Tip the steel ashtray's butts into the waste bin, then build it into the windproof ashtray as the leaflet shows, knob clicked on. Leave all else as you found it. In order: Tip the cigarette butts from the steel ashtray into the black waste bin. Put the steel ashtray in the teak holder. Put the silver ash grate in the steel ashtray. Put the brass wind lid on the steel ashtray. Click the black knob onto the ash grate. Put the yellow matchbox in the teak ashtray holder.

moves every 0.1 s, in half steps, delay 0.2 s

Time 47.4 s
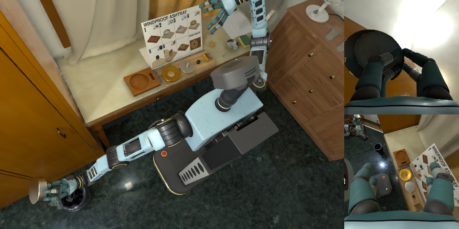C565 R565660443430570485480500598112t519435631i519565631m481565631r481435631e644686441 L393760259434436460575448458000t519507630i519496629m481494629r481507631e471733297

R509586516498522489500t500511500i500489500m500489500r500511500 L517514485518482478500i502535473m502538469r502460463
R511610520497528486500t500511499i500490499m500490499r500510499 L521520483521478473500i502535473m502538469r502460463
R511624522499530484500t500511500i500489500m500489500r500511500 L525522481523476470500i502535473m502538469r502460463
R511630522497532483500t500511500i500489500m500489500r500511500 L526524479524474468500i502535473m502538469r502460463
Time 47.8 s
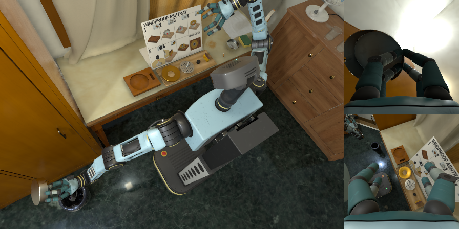C565 R565672445432573492490502599086t519449631i519552631m481552631r481448631e650691439 L395763257431447451572444460000t518507630i519495629m481494629r481507631e467724294

R511632522497532483500t500512500i500488500m500488500r500512500 L525526478525472467500t499470477i502535473m502538469r502460463
R511634522497534483500t500512500i500489500m500489500r500511500 L525526478526472467500i502535473m502538469r502460463
R511634522497532483500t500512500i500489500m500489500r500511500 L525526478526474467500i502535473m502538469r502460463
R511634522498534482500t500507500i500488500m500488500r500512500 L525526478525474467500i502535473m502538469r502460463
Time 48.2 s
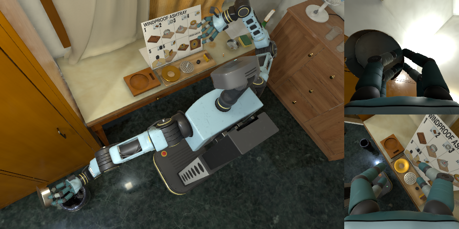C565 R566694450439579503509503600058t519464631i519539631m481539631r481461631e659698435 L399768254432468434567436463000t518507630i519495629m481494630r481506631e464714290

R511632522498532482500t500505500i500495500m500494500r500505500 L524526480525474467500i502535473m502538469r502460463
R511632522498534482500t500504500i500495500m500495500r500505500 L525526481526474467500i502535474m502538469r502460463
R511632522497534483500t500505499i500493498m500493498r500507498 L526524487525474467500i502535474m502538469r502460463
R511634522499534484500t500502500i500498500m500498500r500502500 L531520494525474467500i502535473m502538469r501460463
